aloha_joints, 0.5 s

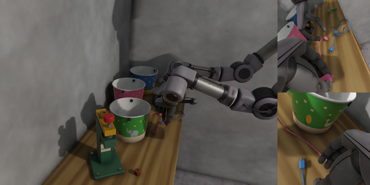R joints 38 -10 58 9 -73 -14, 635 -111 76, -23 11 -97, 91 38 -17, 28, tips 14 25 124, 22 69 126, 5 67 126, -11 40 66, -27 37 59. L joints 39 -6 69 32 -94 -70, 609 113 129, 4 -2 -100, -20 98 -3, 9, tips 14 -34 124, 21 -58 126, 5 -59 125, -12 -43 56, -28 -40 51. Torso joints 536. Base. Camera 619 948 627, 13 -90 -41, -99 -16 4
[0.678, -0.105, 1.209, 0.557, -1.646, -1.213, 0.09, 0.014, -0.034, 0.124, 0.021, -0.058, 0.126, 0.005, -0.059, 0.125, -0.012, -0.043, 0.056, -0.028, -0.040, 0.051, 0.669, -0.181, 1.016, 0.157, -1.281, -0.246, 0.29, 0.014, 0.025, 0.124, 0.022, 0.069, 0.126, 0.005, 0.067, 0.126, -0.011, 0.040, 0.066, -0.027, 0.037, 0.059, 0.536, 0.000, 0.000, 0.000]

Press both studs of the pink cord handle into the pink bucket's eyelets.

[0.677, -0.105, 1.210, 0.556, -1.646, -1.213, 0.00, 0.017, -0.056, 0.117, 0.020, -0.045, 0.121, 0.005, -0.050, 0.121, -0.012, -0.043, 0.056, -0.028, -0.040, 0.051, 0.588, -0.088, 1.056, 0.256, -1.085, -0.458, 0.28, 0.014, 0.026, 0.124, 0.022, 0.068, 0.125, 0.005, 0.067, 0.126, -0.011, 0.040, 0.066, -0.027, 0.037, 0.059, 0.536, 0.000, 0.000, 0.000]
